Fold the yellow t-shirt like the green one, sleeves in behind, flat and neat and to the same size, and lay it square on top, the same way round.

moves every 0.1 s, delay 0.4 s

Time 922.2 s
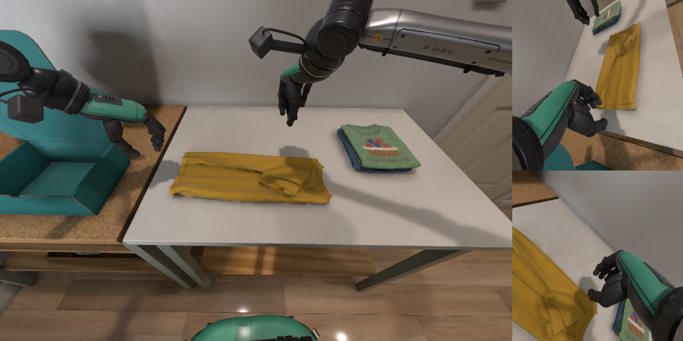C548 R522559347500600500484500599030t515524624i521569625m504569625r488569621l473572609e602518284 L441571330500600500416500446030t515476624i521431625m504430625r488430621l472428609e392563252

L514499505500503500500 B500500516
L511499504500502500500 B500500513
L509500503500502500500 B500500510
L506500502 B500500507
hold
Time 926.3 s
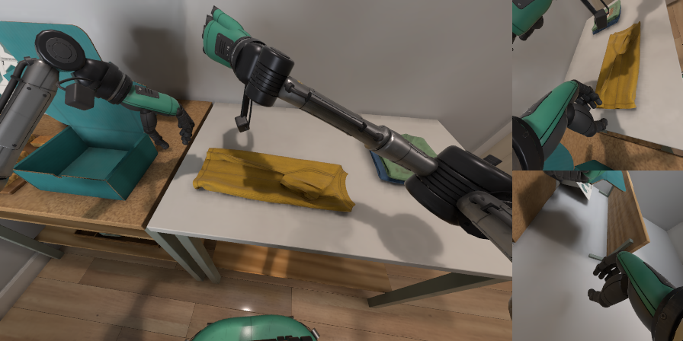C548 R488530372515519597405477520030t515524624i521569625m504569625r488569621l473572609e578552293 L454571336500600500411500454030t515476624i521431625m504430625r488430621l472428609e399564263

R504519492478495498500e498498501
R513525494471502504500
R522531494465510511500
R527533493461516514500
R527530491462517514500
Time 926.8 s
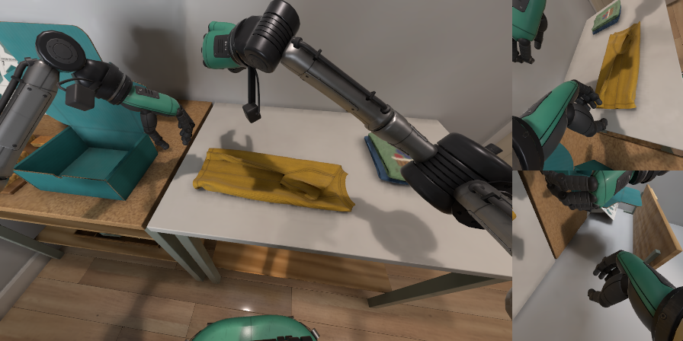C548 R488541368511549586401498514030t515524624i521569625m504569625r488570621l473572609e576550295 L454571336500600500411500454030t515476624i521431625m504430625r488430621l472428609e399564263

R522523489467516512500
R518518489472514509500
R513512490477511507500
R510509491482509505500
R507506494487506503500
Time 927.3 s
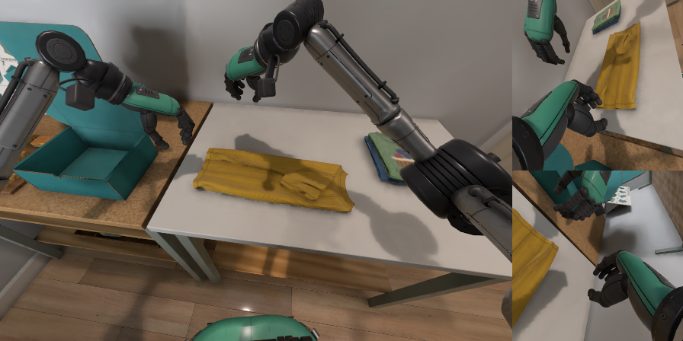C548 R500559362508593536408493538030t515524624i521569625m504569625r488569621l473572609e578554293 L454571336500600500411500454030t515476624i521431625m504430625r488430621l472428609e399564262

R504503496493503502500
R501500498497501501500
hold
hold
R494501501500498500500t500501500r500498500l500498500 L501501499500502500500r500502500l500502500
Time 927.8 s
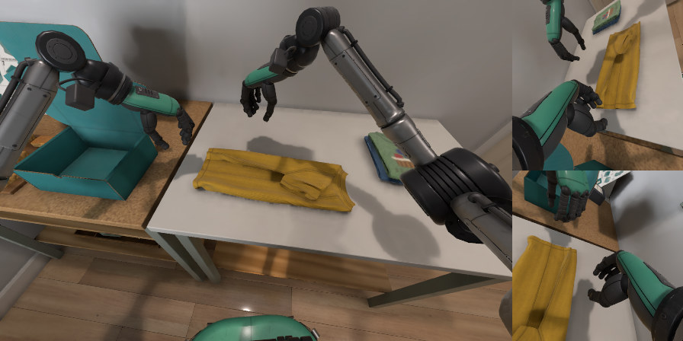C548 R505565357500600501416500554030t515524624i521569625m504569625r488569621l473572609e578556292 L454571336500600500411500454030t515476624i521431625m504430625r488430621l472428609e399564263

R487503501500497500500t500506499i500497500m500498500 L503503498500504500500t500494499i500503500m500502500
R482505501501496500500t500502500i500498500 L504505496500506500500t500499500i500502500r500501500
R479506502501495500500t500504500i500498500 L504506496500507500500t500495500i500502500
R476508502500493500500t500498501 L505507495500508500500t501490498i500505499m500503499
R474510502500493500500 L505509495500509500500t500501500i500499500m500501500
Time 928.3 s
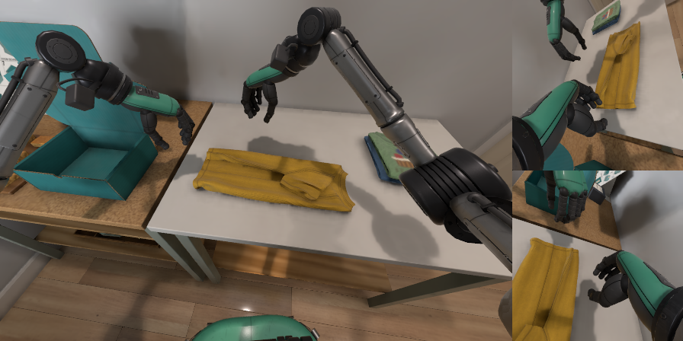C548 R504565357500600499415500553029t515525624i521569625m504569625r488569621l473571609e576556293 L454572336500600500410500456030t515475624i521431625m504430625r488431621l472429609e400564263

R473513502501493500500t500498500 L506511495500509500500i500499500
R472515502501492500500i500501500 L507511495500510499500
R473516502500492500500 L508512494500510499500m500499500
R474517502500493500500 L508513494500510500500
R475518502501493500500 L508513495500510500500
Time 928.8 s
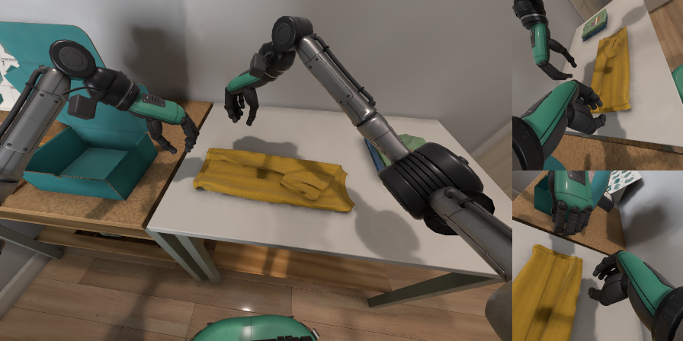C548 R492570358500600500410500543026t515527625i521567625m504567625r488568621l473570609e566555295 L457576334500600500405500469020t516469623i521434625m504433625r488432621l472430609e401566263

R477519502501493501500 L508513495500509500500
R480520501501494501500 L508514495500508500500
R482521501500494500500 L508514495500508500500
R484521501500495500500 L507513496500507500500
R487519500501496500500 L506511497500506500500
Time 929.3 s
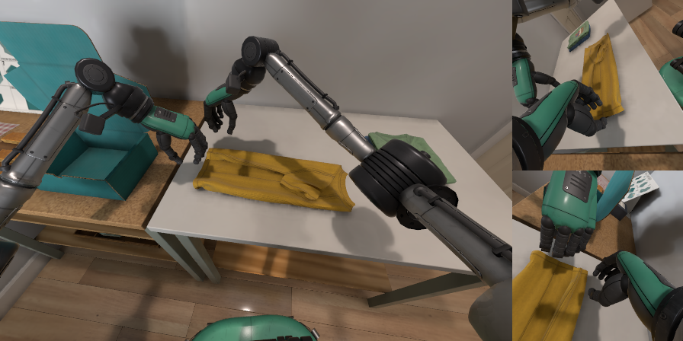C548 R477579359501600500405501530026t515526624i521568625m504567625r488568621l473570609e554555295 L461583331500600500401500488026t515473624i521433625m504432625r488432621l472430609e403569263

R490516500501497500500e493498500 L505509498500505500500
R493512501500498501500e496495501 L505507498500504500500
R496507501500499501500e498496501 L503504498
L501501499500501500500
hold
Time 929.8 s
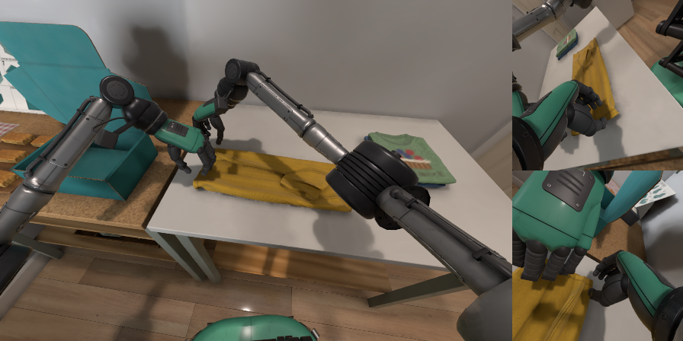C548 R469590359501600500402501521026t515526624i521568625m504567625r488568621l473570609e546555294 L465590329500600500400500501026t515473624i521433625m504432625r488432621l472430609e406571263

hold
R500501499500500499500 L499502500500500499500
R499503499499500497500 L499505500500500498500
R499504499499500496500e493492502 L499507500500500497500
R499505500499500495500e492489501 L498507500500500496500
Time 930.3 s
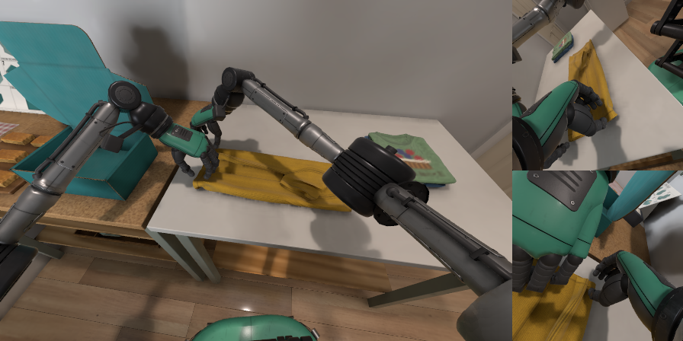C548 R467593360500600500402500519026t515526624i521568625m504567625r488568621l473570609e545553295 L466591328500600500400500504026t515473624i521433625m504432625r488432621l472430609e406571263

R499506501499500495500e490489501 L498508499500499496500
R498506500499499495500e488490499 L499509499500499496500
R499505500499500496500e490492499 L499507500500500496500
R499503499500500497500e493494499 L499505500500500497500
R500501500e496497500
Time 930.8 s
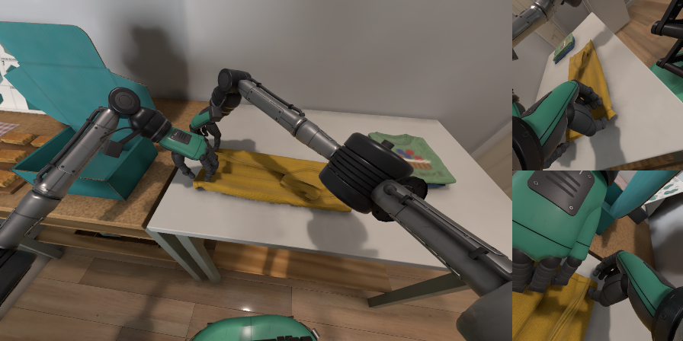C548 R467595360507600499402507519026t515526624i521568625m504567625r488568621l473570609e541550295 L465595329505600500400505504026t515473624i521433625m504432625r488432621l472430609e405573261

Re498500501
hold
hold
hold
hold
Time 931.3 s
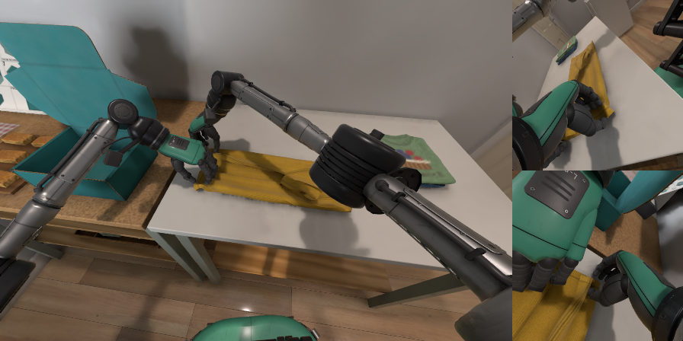C548 R467598360512599498403512519026t515526624i521568625m504567625r488568621l473570609e538547295 L465598328510599500401510503026t515473624i521433625m504432625r488432621l472430609e405575259

R501502499 L501501500
R501503500 L501503500
R501504500 L501504500
R500503500 L500503499
R500503499 L500503499
R500503499 L500503500
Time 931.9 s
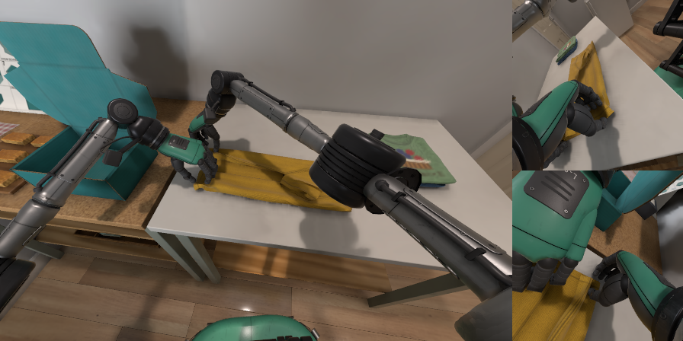C548 R467598360512599498403512519026t515526624i521568625m504567625r488568621l473570609e538548295 L465598328510600500401510503026t515473624i521433625m504432625r488432621l472430609e405575259

R501503500 L501504500
R501503500 L501504500i500499500
R501504500 L500504500
L500504500t500499500r500503500l500503500
Lt500495499i500502500m500501500r500505500l500505500
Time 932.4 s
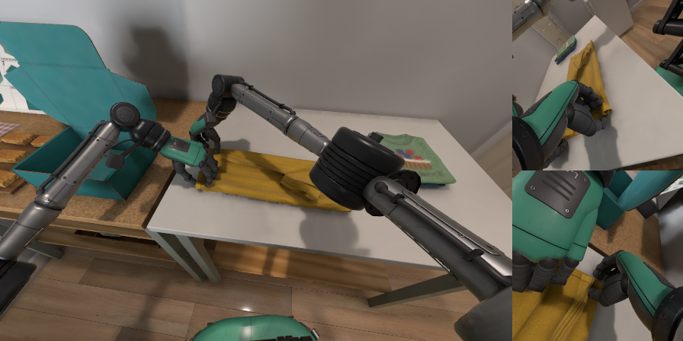C548 R467600360512599498402512519026t515526624i521567625m504567625r488568621l473570609e538548295 L465600328510599500401510503026t515473624i521433625m504432625r488432621l472430609e406575259

R501504501499500499500i500500501 Lt501491498i500504499m500502499
Lt501490498i500505499
Lt500494499i500503499m500501500r500501500
R502505500 L499502501499500500500t500499500i500502500r500501500l500501500
Lt500503501i500501500r500502500
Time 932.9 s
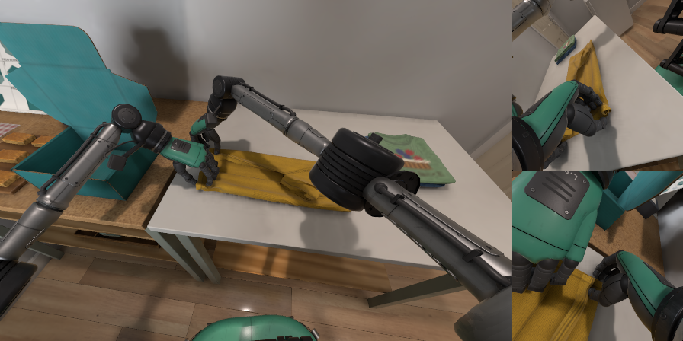C548 R467600360511599498402511519026t515526624i521567625m504567625r488568621l473570609e538548295 L465600329510600500401510503024t515472624i521433625m504433625r488435621l472434609e406576259

Lt500504502l500502500
L499502500t500504502i500500501
Lt500503501m500500501
Rt500505500i500494500m500495500r500495500l500495500 Lt500498499i500503500m500502500r500501500l500501500
L499503500t500494498i500505499m500503500r500502500l500502500
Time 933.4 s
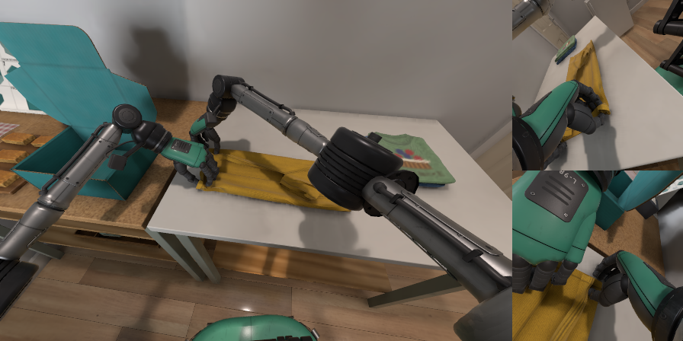C548 R467600360511599498402511519026t515526624i521567626m504567625r488568621l473570609e537548295 L465600329511599499401511503017t516467623i521435624m504434624r488438621l472436609e406576259

R502504500t500505500i500494500m500495500r500495500l500495500 L499504500t500493498
Rt500504500i500493500m500495500r500495500l500495500 Lm500502500
Rt500504500i500494500m500495500r500495500l500495500 L499503501m500502500
R501504501t500505500i500493500m500495500r500495500l500495500 Li500504500r500501500
Rt500505500i500492499m500495500r500495500l500495500 Lt500498500l500501500
Rt500506500i500492499m500495500r500495500l500495500 Li500504499m500502500
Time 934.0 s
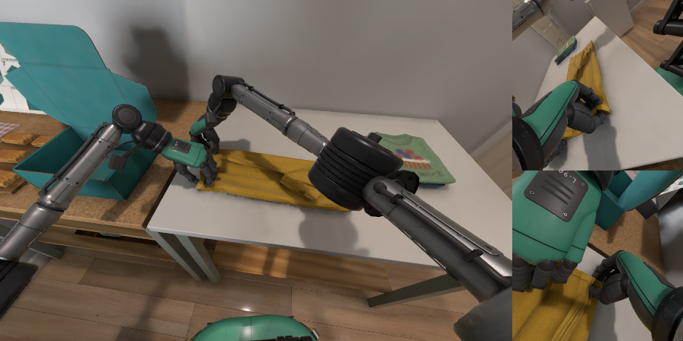C548 R467600360511599498402512519015t515531624i521561626m504561625r488561622l472564609e538548295 L466600328511599500401511503010t516462622i521438625m504437625r488440621l472439609e406576259

Rt500507500i500492499m500494500r500495500l500495500 Lt500497500i500504499r500502500l500502500
R501504501t500506499i500494498m500494499r500495500l500495500 Li500504499m500502500
Rt500502499m500494499r500495500l500495500 L498504500t500496499i500504499m500502500
Rt500507498i500498499m500498499r500495500l500495500 Li500505499m500503500r500502500l500501500
Rt501512497i500497499m500498499 Ll500501500
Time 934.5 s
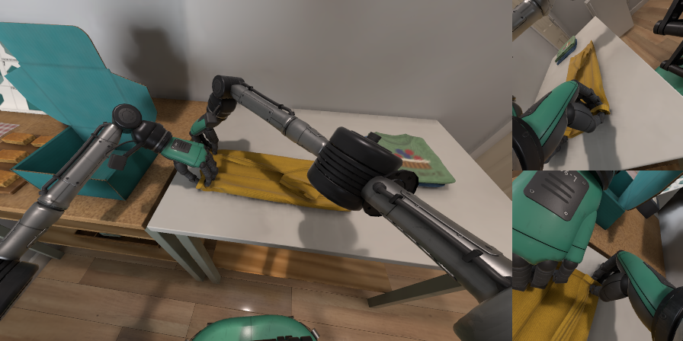C548 R467600360512599498402512519003t515535626i521552626m504554626r488553622l472556609e537548295 L466600329511599499401511503008t515462623i521439625m504439625r488442621l472440609e406576259

Rt501517495i499495498m500498498 L499504501
Rt501518495l501499500 Lt501496499l501501500
Rt501517495
Lt501495499m500502499l500501500
Li500505499r500501500
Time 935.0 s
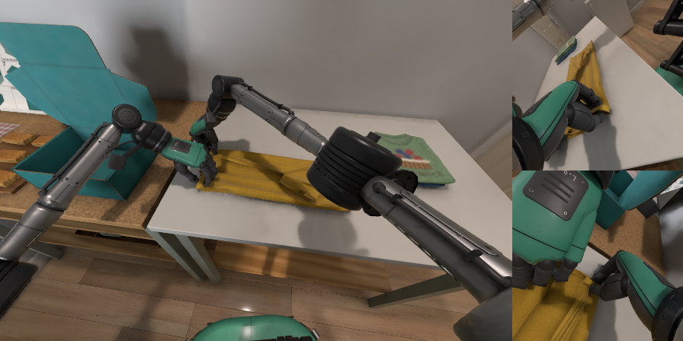C548 R467600360512599498403512519001t515534625i521549625m504552625r488547622l472549609e537548295 L466600329511599500401511503006t515461623i521441625m504440625r488444621l472442609e406576259

hold
Lm501502500l500501500
Lm501503500r500501500
Rm501497499 Lt500494498i499506498
R501501501t502524492i499490496m501495498 L499502500t501488495i499509497m500505498l500501500
R502498501500500501500t503528490i499488495m501494497 L499499500500500501500t502483493i499511496r500501500
R502494500 L500495500500500502500m500505498
R503491499500500501500t503527489e512497504 L501491500
R504488499501501502500t503527489e515493506 L503487499500501502500
R504486499m500495497e514492504 L504486499
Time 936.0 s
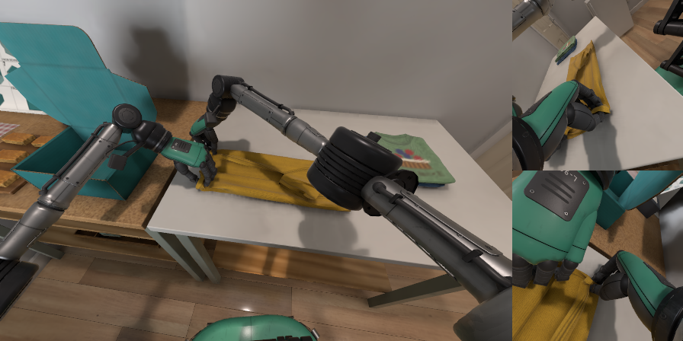C548 R467600360512599498403512519000t514535626i520549625m504551625r488547622l473549609e538548295 L466600328511599499401511503002t515460623i521442625m504442625r488446621l472444609e406576259

R505484499500500502500e512493503 L505484500i499510496
R507485499500499502500e512496504 L506485499500501501500
R508484499500499502500i499487495m500495498 L507484499
R509483499 L509484498500501502500
R510482498500499502500 L510482498
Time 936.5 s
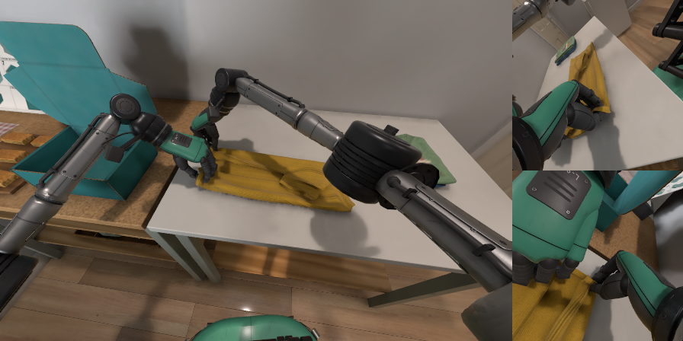C548 R469595359510600499402510519000t514536626i520550625m505550625r488547622l473549609e544546296 L467595328508600500400508504001t515458622i521442625m504442625r488446621l472444609e406574261

R511482498500499502500 L511482497500502501500
R512484498500499502500 L511484498500502501500
R512484498 L511485498
R513485498500500502500 L511485498500501501500
R512485498500500502500 L512485497500501502500
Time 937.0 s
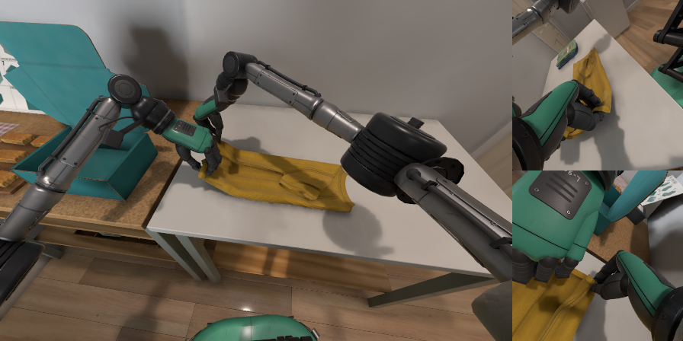C548 R473585359506600499402506518000t513537625i517550625m504550625r488547622l473549609e553544298 L471585327505600500400506506001t515458622i520442625m504442625r488446621l472444609e409571266

R513487498500499502500 L513486497500501502500
R513487497 L512488498
R513488497 L511489498500501501500
R512489498500500501500 L511490498500501501500
R511491498 L511491498500501501500
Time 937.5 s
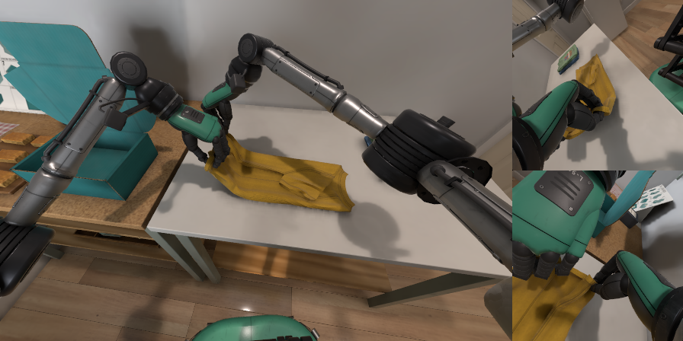C548 R479577358503600500402503517000t513537625i517550625m504550625r488547622l473549609e560544298 L477578326503600499400503508001t515458622i520442625m504442625r488446621l472444609e411568270

R510493498500499501500 L510492498500501501500
R509493498 L508493498
R507494499 L507494499501500501500
R504496499 L505496499
hold
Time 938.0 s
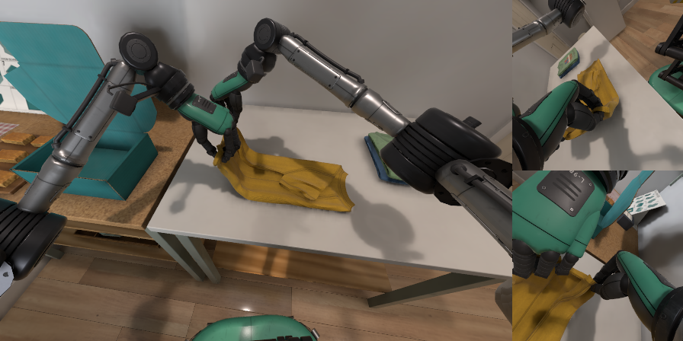C548 R486571357501600500401501516000t513537625i517550625m504550625r488547622l473549609e566543298 L483572325501600499401501510001t515458622i520442625m504442625r488447621l472444609e415566274

R501500500
hold
hold
R502498499500500501500 L502498499
R505495498 L504496499
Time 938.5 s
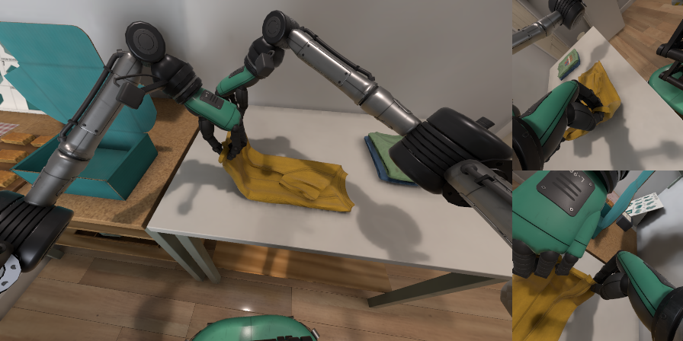C548 R489569356500600500401500516000t513537625i517550625m504550625r488547622l473549609e569543298 L486570325500600500401500510001t515458622i520442625m504442625r488447621l472444609e417564276

R507494498500500501500 L507494499
R508493498500499501500 L507493499499501500500
R509493498 L507493498
R509492498500500501500 L508493498
R509492498500500502500 L510493498
R511493498 L510493498
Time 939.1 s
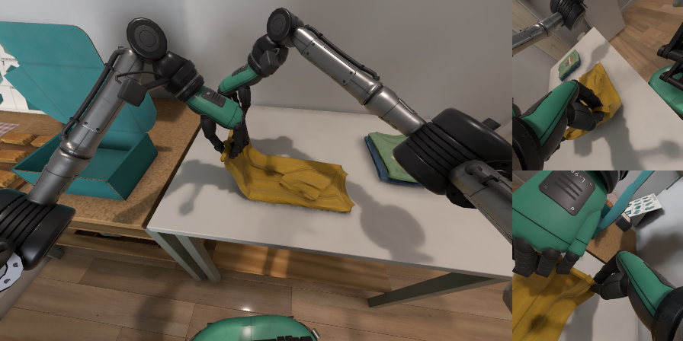C548 R491567356499600500401499516000t513537625i517550625m504550625r488547622l473549609e571543297 L487568325500600500401500510001t515458622i520442625m504442625r488447621l472444609e418564277

R512493498500499501500 L511493498
R513492497500499501500 L512493497500501500500
R514493497500500502500 L512494497
R514494497500500502500 L513495497
R515495497 L515496497
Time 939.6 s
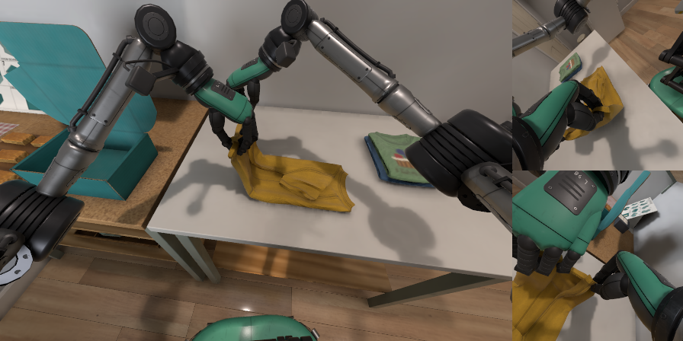C548 R496564355497600500401497515000t513537625i517550625m504550625r488547622l473549609e575543296 L492565324500600499401500511001t515458622i520442625m504442625r488447621l472444609e421562280

R517496497500500501500 L515496497500501499500
R518496496500500502500 L516496497
R519496496 L517496497
R519497496500500502500 L518497496
R519497496 L518498496501501500500
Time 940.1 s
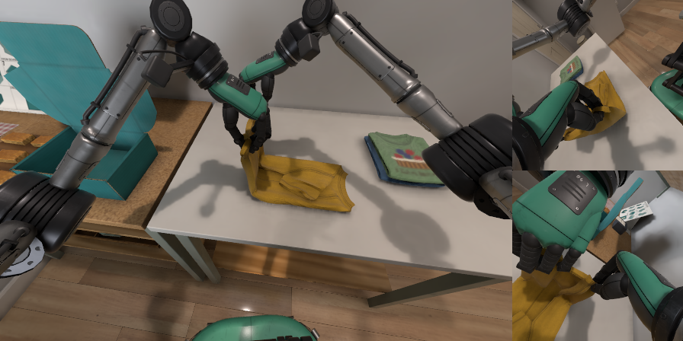C548 R504560353494600501401494514000t513537625i517550625m504550625r488547622l473549609e583544294 L500562322500600499401500512001t515458622i520442625m504442625r488447621l472444609e427560282

R520497497500500502500 L519498496e507492505
R521498497500500502500 L520498496e503487506
R521500496500500502500 L520499496e502486506
R521501496500500502500 L519501496500500500500e504487505
R522502496500500502500 L520502496e508491505
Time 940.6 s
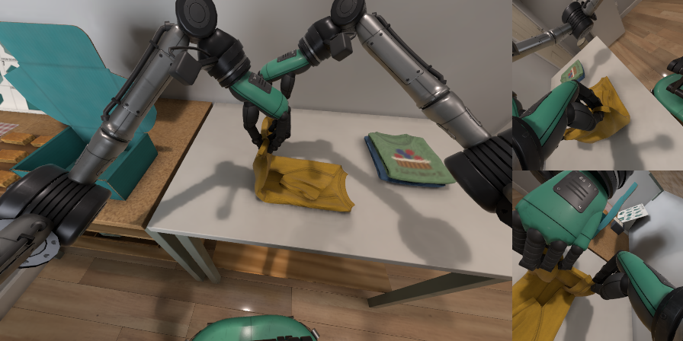C548 R514558351491600501401490514000t513537625i517550625m504550625r488547622l473549609e591545290 L509560321500600500401500514001t515458622i520442625m504442625r488447621l472444609e432558285

R522504496500500502500 L520503496500500501500
R522506496500500503500 L520505496500500502500
R521505496500499503500 L521505496
R521506495500499503500 L520505496501500501500
R520507496500500503500e515501487 L519506496501500502500
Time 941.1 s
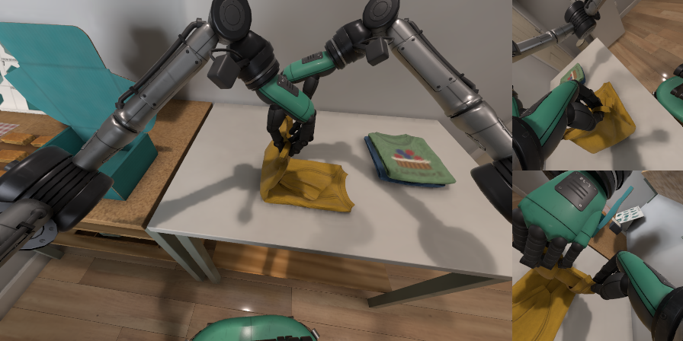C548 R526559350487599502402486514000t513537625i517550625m504550625r488547622l473549609e600548285 L520561319499600500401499514001t515458622i520442625m504442625r488447621l472444609e436552288

R520508496 L519506496
R520508496500500502500 L519507496500500502500
R519508496500500503500 L518508497
R518509497500500503500 L517509497501500501500
R517511497500500502500 L517510496501500501500
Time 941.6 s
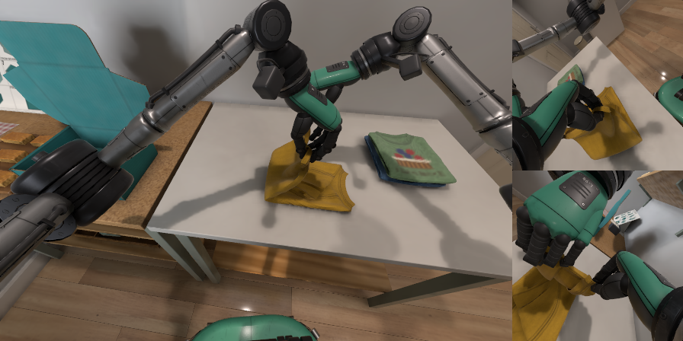C548 R537562348481598502403481514000t513537625i517550625m504550625r488547622l473549609e607549278 L531564317495600500401495514001t515458622i520442625m504442625r488447621l472444609e444551289

R517512497500500502500 L516511496e509494501
R516512497500500503500 L516512496500500501500e506489502
R516512497500500503500 L514511497500500502500e506488502
R514513497501500502500 L513512497e506490502
R513512497501500502500 L512511497501500501500e505489502
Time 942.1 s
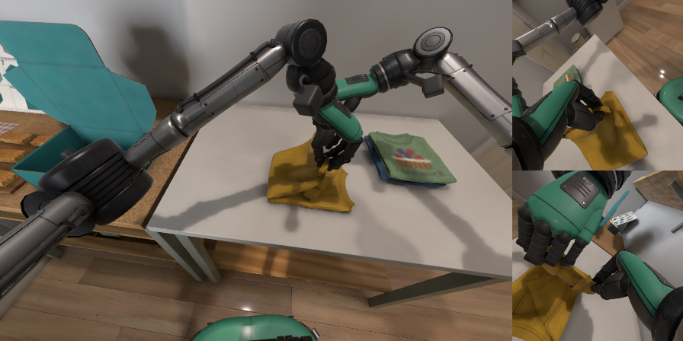C548 R546568346477597503404477514000t513537625i517550625m504550625r488547622l473549609e613551271 L540569315493600501401493514001t515459622i520442625m504442625r488447621l472444609e451550289

R512511497500500502500 L511511497e505489502
R511511498500500502500 L511511498500500501500e506490502
R510511498500500502500 L510511498e507493501
R509512498500500502500 L509510498e506495500
R509510498501500502500 L508509498501500501500e506495500
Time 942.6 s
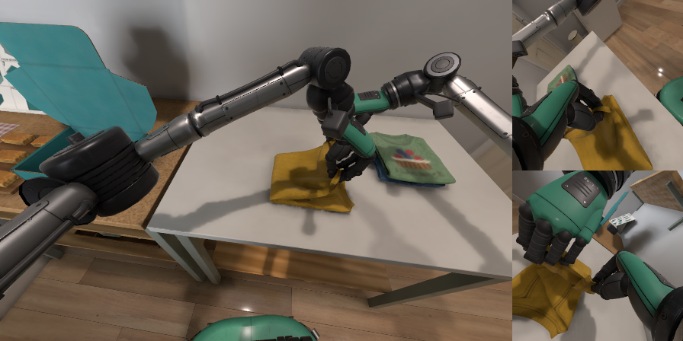C548 R553574345473596504405473513000t513537625i517550625m504550625r488547622l473549609e616553266 L547575314490599501402490514001t515459622i520442625m504443625r488447621l472444609e454546290

R508511497500500502500 L507510498e506497500
R507510498 L507510498e506497500
R506509499500500501500 L506508499e505496500
R505509499500500502500 L505508499500500501500e505496500
R505509498 L504507498e505497500
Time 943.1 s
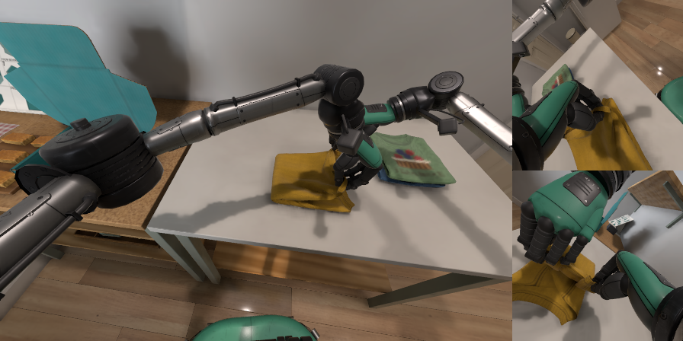C548 R559581343469595504406468513000t513537625i517550625m504550625r488547622l473549609e618554262 L553581313487599501402487514001t515459622i520442625m504443625r488447621l472444609e458541290

R505508499501500501500 L504506499e505496500
R504505499 L504505499e503496499
R502503499 L502504499e502498500
hold
hold
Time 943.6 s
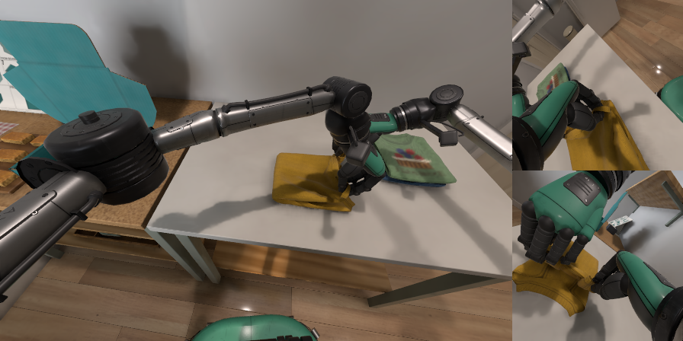C548 R562586343466594504407466513000t513537625i517550625m504550625r488547622l473549609e618555260 L555586313486599501402486515001t515459622i520442625m504443625r488447621l472444609e460539290

hold
hold
hold
hold
R500501500500500501500 L501501500
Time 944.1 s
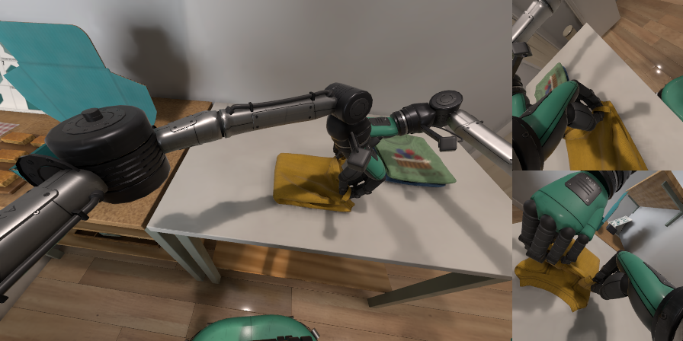C548 R563587343466594505407466513000t513537625i517550625m504550625r488547622l473549609e619556260 L556587313487599502402486514001t515459622i520442625m504443625r488447621l472444609e461539290

R501503499 L501502499500499501500
R503504499 L502504498
R504505499500500501500 L503505498501500501500
R503506499 L503506499501500502500
R503506498500500501500 L503506499
R503505498500500501500 L503506499
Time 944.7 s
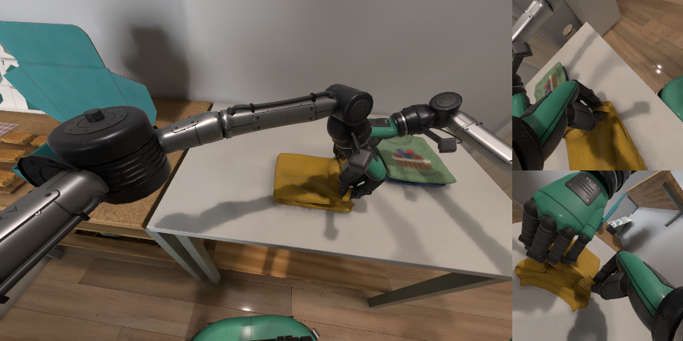C548 R563588342465594505407465513000t513537625i517550625m504550625r488547622l473549609e619556259 L557588312486599501402486514001t515459622i520442625m504443625r488447621l472444609e462539290

R503504499500500501500 L503505498500500501500
R502504499500500501500 L503504498
R502503499 L502503499501500501500
R502502499
L500500500
